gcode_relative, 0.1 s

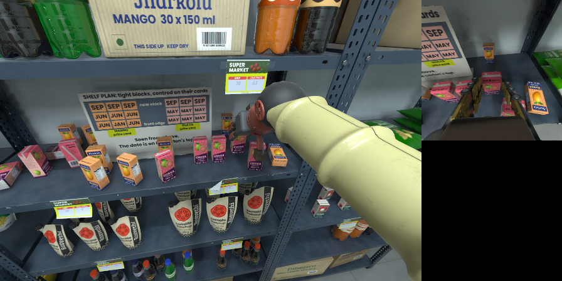R 532 -9 118, 77 -6 -63, -8 -100 0, 45. Base. Head -10 32. Camera 61 176 400, 83 -15 -53, -17 -98 0

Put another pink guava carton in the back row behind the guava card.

G91 G1 X0.8 Y0.0 Z-1.5 A-0.1 B0.6 C0.4 S35.7
